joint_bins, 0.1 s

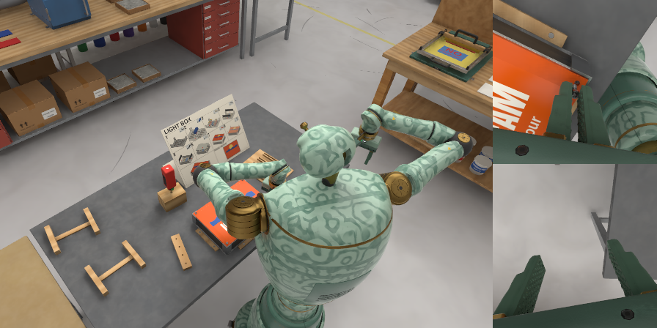R joints 131 76 -116 134 -113 111 -114, 320 -312 310, -1 1 -100, 72 69 0, 66. L joints 72 17 -96 110 -147 104 16, 330 18 93, 0 0 -100, -72 -69 0, 8. Torso joints 394. Base. Camera -502 430 1305, 65 -22 -73, -26 -96 5

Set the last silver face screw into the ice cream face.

128 128 128 128 128 128 128 154 128 128 128 127 128 128 127 0 128 128 128 128
